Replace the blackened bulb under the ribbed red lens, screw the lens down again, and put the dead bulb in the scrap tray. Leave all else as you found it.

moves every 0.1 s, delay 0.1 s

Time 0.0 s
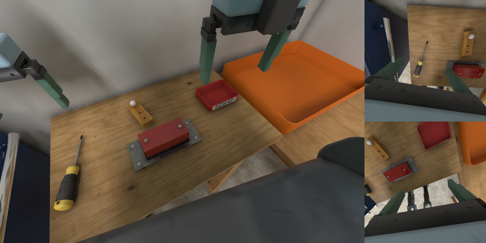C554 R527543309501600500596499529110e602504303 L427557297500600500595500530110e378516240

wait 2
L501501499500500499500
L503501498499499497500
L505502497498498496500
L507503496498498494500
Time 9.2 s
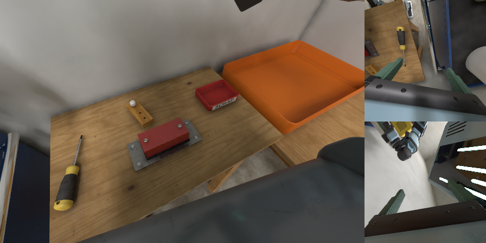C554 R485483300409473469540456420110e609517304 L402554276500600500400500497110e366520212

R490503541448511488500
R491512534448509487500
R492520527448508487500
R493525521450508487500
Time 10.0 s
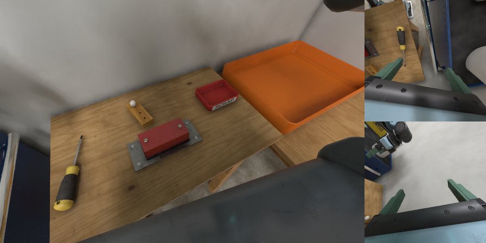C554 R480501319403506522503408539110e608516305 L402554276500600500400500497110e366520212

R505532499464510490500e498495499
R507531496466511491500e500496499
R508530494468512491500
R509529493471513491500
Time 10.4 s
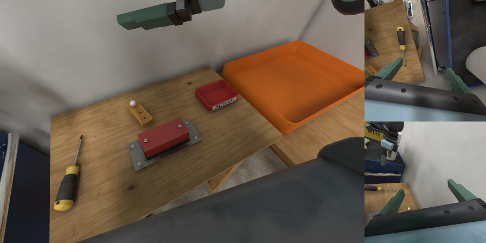C554 R483515318409532528504440580110e608515304 L402554276500600500400500497110e366520212

R511527492474512491500
R512525492476512491500
R513523491479512491500
R513521491482512492500
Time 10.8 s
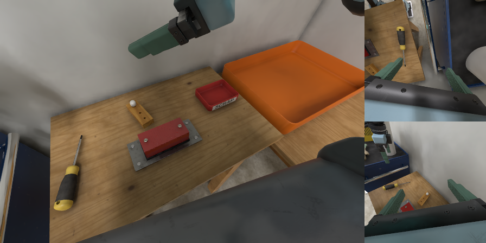C554 R489526314420553528515472595110e607513304 L402554276500600500400500497110e366520212

R513519491483512493500
R512517492485511493500e497499501
R511514493488509493500e497500502
R510512494490508494500e498499501
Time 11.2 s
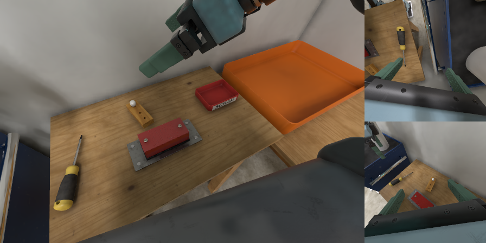C554 R494533310431567527529491595110e607512304 L402554276500600500400500497110e366520212

R510510494492507495500e499497499
R508508495494506496500e500499500
R506505497495505497500
R503504498497503498500
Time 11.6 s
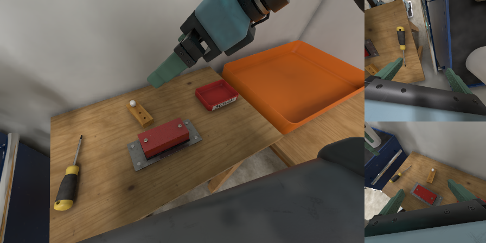C554 R497537308438574526538499593110e606511304 L402554276500600500400500497110e366520212

R502502499499501499500
hold
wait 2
B500499501
B498495503
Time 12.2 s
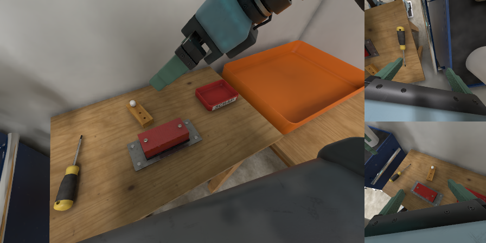C554 R498537308439575526538500592110e606511304 L402554276500600500400500497110e366520211

B496489507
B493482511
R502499500 B491477515
B490472518
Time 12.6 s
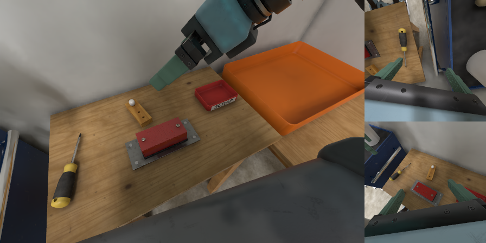C554 R498537308439575526539500592110e607511304 L402554276500600500400500497110e368520210

B489469520
B488466521
B487465522
B487466522
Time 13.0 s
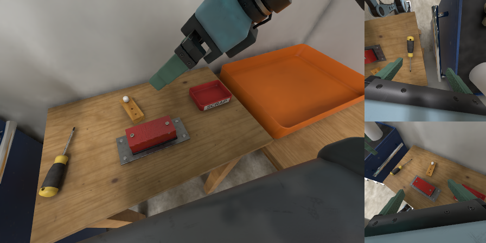C554 R498537308439575526538500592110e608511304 L402554276500600500400500497110e368520210

B488468521
B489470519
B491474516
B493479513
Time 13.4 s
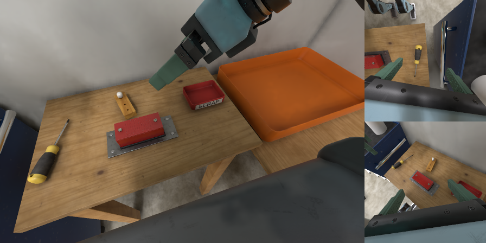C554 R498537308439575526538500592110e607511304 L402554276500600500400500497110e367520211

B495485510
B497492506
hold
hold
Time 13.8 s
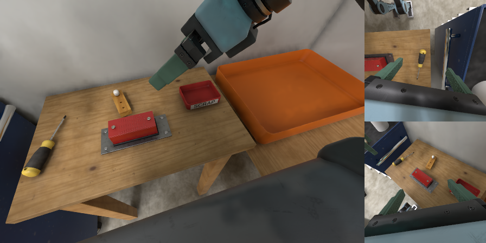C554 R498537308439575526538500592110e606511304 L402554276500600500400500497110e366520212

hold
hold
hold
R501500500500500500460 L501515514500500500460
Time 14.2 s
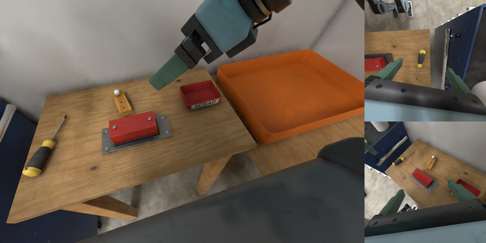C554 R498537308439575526538500592110e606511304 L402554276500600500400500497110e366520212

R500500499500500500460 L502531528500500500460
R500501500500500500460 L503539536499500500460
R500500501500500500471 L503539537500500500464
R501500500 L503534532e506505524
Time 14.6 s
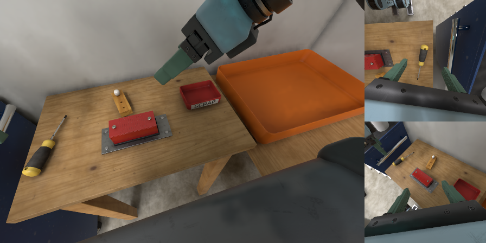C554 R498537308439575526538500592067e606511304 L403567288500600499400500497074e368523223

L502527524
L501517516
L500509509
L500504504
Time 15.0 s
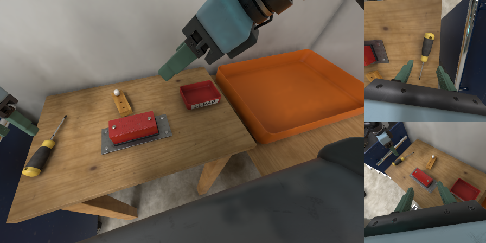C554 R498537308439575526539500592060e607511304 L404577298500600500400500497060e370525229

hold
hold
hold
L501518499500499500500
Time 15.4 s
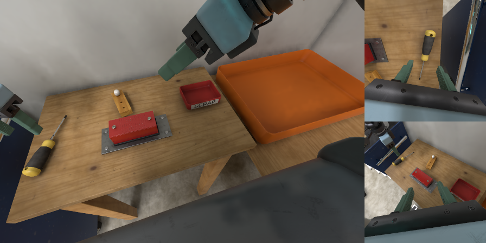C554 R498537308439575526538500592060e607511304 L404578298500600500400500497060e370525229

L501535497
L501537497
L501531499e499508500
L500528499
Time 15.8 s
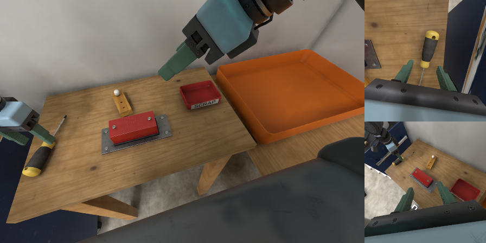C554 R498537308439575526539500592060e607511304 L404593297500600500400500496060e369530229

L500524500
L500515500
hold
hold
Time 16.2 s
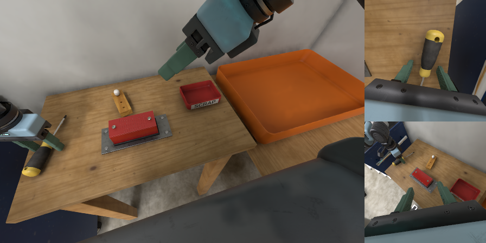C554 R498537308439575526538500592060e607511304 L404599297500600500400500496060e369533230

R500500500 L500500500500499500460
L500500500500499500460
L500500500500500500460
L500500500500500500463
